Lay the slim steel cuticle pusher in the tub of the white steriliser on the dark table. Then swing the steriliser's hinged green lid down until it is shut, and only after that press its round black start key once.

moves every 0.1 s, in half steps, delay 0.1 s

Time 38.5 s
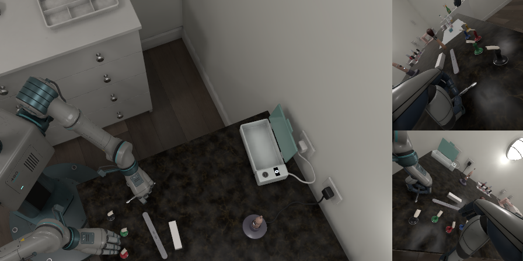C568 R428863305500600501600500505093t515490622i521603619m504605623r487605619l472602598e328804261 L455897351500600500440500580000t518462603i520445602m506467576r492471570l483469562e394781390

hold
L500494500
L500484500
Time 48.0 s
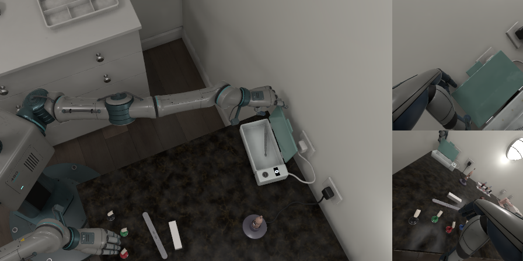C568 R428863305500600501600500505093t515490622i521603619m504605623r487605619l472602598e328804261 L574860417550587504414550493043t515495621i515410621m507464586r492469578l482468570e444832404

L490512496498500501500
L482502494499500503500
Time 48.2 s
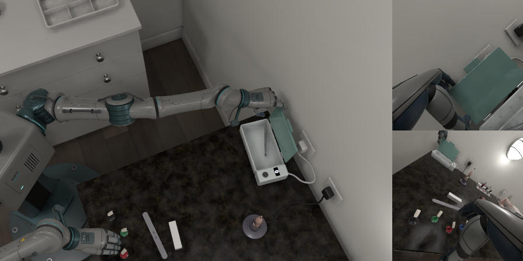C568 R428863305500600501600500505093t515490622i521603619m504605623r487605619l472602598e328804261 L574862417550587504414550493043t515495621i515410621m507464586r492469578l482468570e444832403

L477498492500500504500
L469494489500500504500
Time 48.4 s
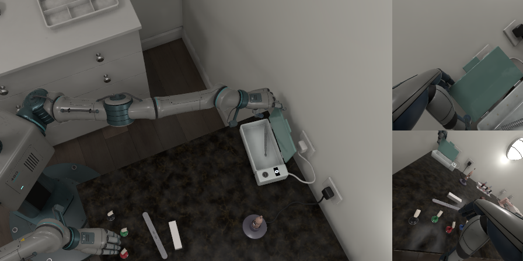C568 R428863305500600501600500505093t515490622i521603619m504605623r487605619l472602598e328804261 L572862417549587504413549493044t515495621i515409621m507464586r492469578l482468570e443829401

L461492486500500506500i500502500e475442476
L452494483501500508500i500502501
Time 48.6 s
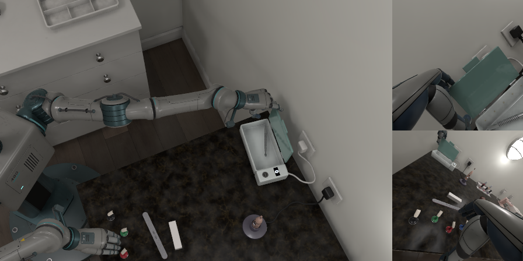C568 R428863305500600501600500505093t515490622i521603619m504605623r487605619l472602598e328804261 L569862416548588504413548493043t515495621i515409621m507464586r492469578l482468570e441824398

L442500481500500511500
L438510481499500513500
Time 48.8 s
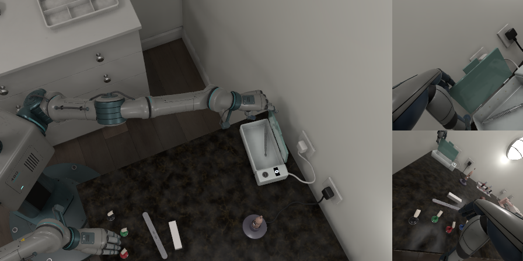C568 R428863305500600501600500505093t515490622i521603619m504605623r487605619l472602598e328804261 L564861414546589504411546493043t515495621i515410621m507464586r492469578l482468570e437817396

L438518481499500513500
L444526480499500513500i500500499
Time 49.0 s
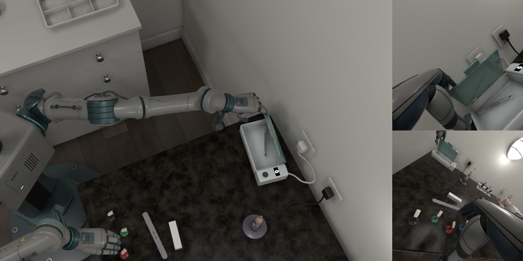C568 R428863305500600501600500505093t515490622i521603619m504605623r487605619l472602598e328804261 L557862412542591504410542493043t515495621i515410622m507464586r492469578l482468570e433811393

L447534483499500513500
L454542484499500513500
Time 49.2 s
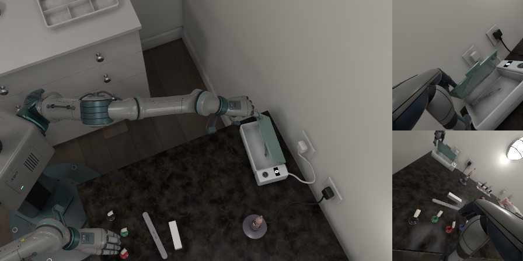C568 R428863305500600501600500505093t515490622i521603619m504605623r487605619l472602598e328804261 L551865409538593503408538492043t515495621i515410622m507464586r492469578l482468570e429807390

L462546488499500513500
L472544490498500512500e497500493
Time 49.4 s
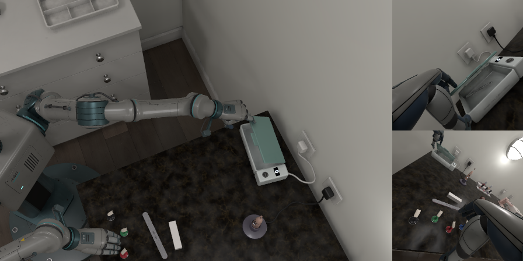C568 R428863305500600501600500505093t515490622i521603619m504605623r487605619l472602598e328804261 L546869407534594503406534492043t515495621i515410621m507464586r492469578l482468570e427805388

L482540493500500511500e501504497
L490532496501500508500e505508496
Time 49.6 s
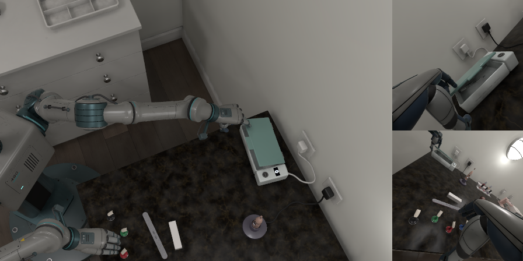C568 R428863305500600501600500505093t515490622i521603619m504605623r487605619l472602598e328804261 L542874406530596502405530492043t515495621i515410621m507464586r492469578l482468570e427805387

L492526497500500504500e505508496
L495518498499500503500
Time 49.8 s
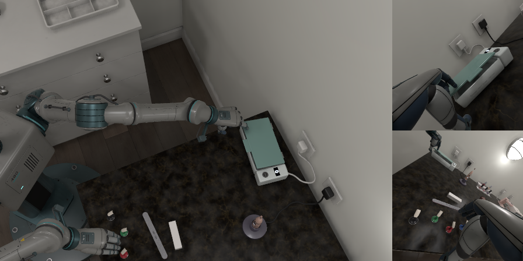C568 R428863305500600501600500505093t515490622i521603619m504605623r487605619l472602598e328804261 L541878406527596503404527492043t515495621i515410621m507464586r492469578l482468570e427806387

L497512499
L500508500499500503500
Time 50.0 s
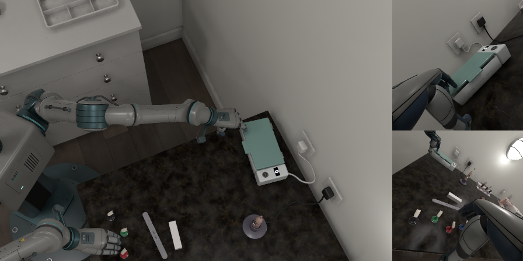C568 R428863305500600501600500505093t515490622i521603619m504605623r487605619l472602598e328804261 L540880405526597503404526492043t515495621i515410621m507464586r492469578l482468570e427806387

L500506500
L500506500
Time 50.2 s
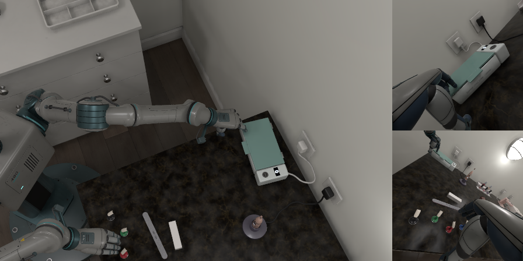C568 R428863305500600501600500505093t515490622i521603619m504605623r487605619l472602598e328804261 L540881405525597502403525492043t515495621i515410621m507464586r492469578l482468570e428807387

L500506500
hold
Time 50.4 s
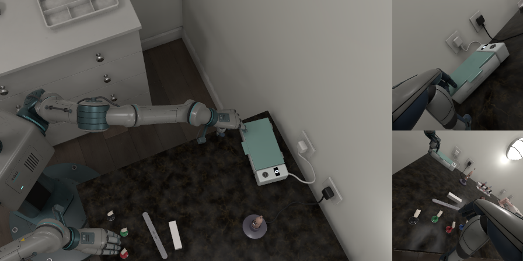C568 R428863305500600501600500505093t515490622i521603619m504605623r487605619l472602598e328804261 L540882405524597502403525492043t515495621i515410621m507464586r492469578l482468570e428807386

Li500500501
hold
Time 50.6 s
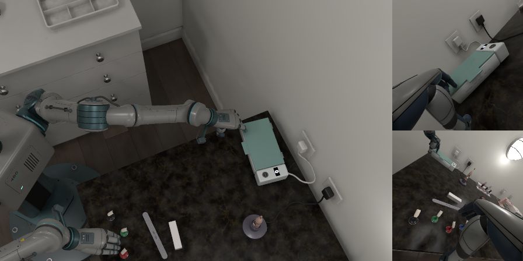C568 R428863305500600501600500505093t515490622i521603619m504605623r487605619l472602598e328804261 L540882405525597502403525492043t515495621i515410621m507464586r492469578l482468570e428807387

hold
L502484495i501500500
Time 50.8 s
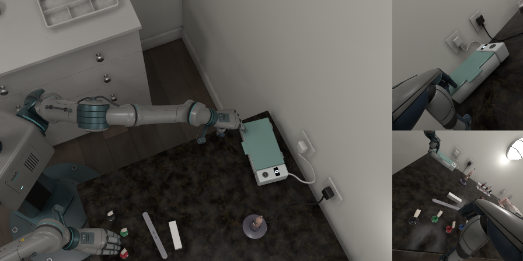C568 R428863305500600501600500505093t515490622i521603619m504605623r487605619l472602598e328804261 L540882405525597502403525492043t515495621i515410621m507464586r492469578l482468570e428807387

L505466487501502502500
L515464459500508500500
